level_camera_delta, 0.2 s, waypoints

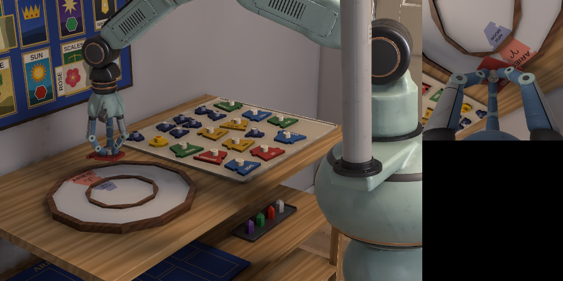R -262 621 1494, 0 100 0, -90 0 44, 16, tips 0 -14 146, 15 8 146, -14 8 146. Base. Camera 707, 0 37 93, 100 1 0

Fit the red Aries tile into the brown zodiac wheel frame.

R458509476501512501485t500512494i484491491m515492492 B500500500
